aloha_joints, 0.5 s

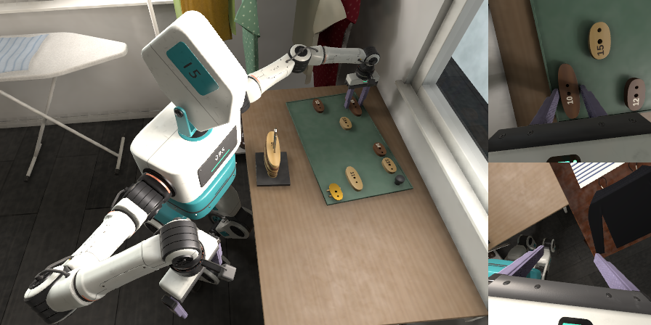R joints 153 66 -113 109 -55 115 -135, 321 -339 1092, 0 0 -100, 0 -100 0, 128. L joints 106 74 -121 39 -75 84 -85, 374 731 819, 0 0 -100, -73 -68 0, 55. Torso joints 265. Base. Camera 533 -462 1866, -32 50 -80, 85 52 -2
[1.848, 1.297, -2.116, 0.680, -1.307, 1.460, -1.476, 0.43, 2.668, 1.156, -1.972, 1.894, -0.955, 2.011, -2.351, 1.00, 0.265, 0.000, 0.000, 0.000]

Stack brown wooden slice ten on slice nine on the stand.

[1.873, 1.300, -2.113, 0.684, -1.326, 1.480, -1.472, 0.25, 2.668, 1.157, -1.972, 1.895, -0.955, 2.012, -2.351, 1.00, 0.265, 0.000, 0.000, 0.000]
